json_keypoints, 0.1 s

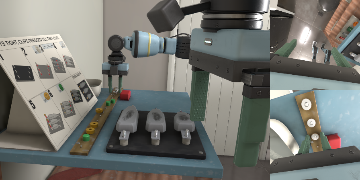R 557 -585 24, 0 -1 -100, -97 24 0, 31. L 492 207 182, 0 0 -100, 0 -100 0, 110. Base. Camera 640 464 303, -16 -95 -25, -99 15 3
{"right": {"points": [556.9, -584.1, 144.0, 581.3, -590.9, 24.0, 531.9, -578.7, 24.0]}, "left": {"points": [492.3, 207.0, 302.2, 492.4, 142.0, 182.2, 492.2, 272.0, 182.2]}, "base": [0.0, 0.0, 0.000]}

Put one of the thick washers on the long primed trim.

{"right": {"points": [556.8, -584.1, 144.0, 566.3, -587.2, 24.0, 546.9, -582.4, 24.0]}, "left": {"points": [492.6, 207.0, 302.1, 492.6, 141.9, 182.1, 492.4, 271.9, 182.1]}}
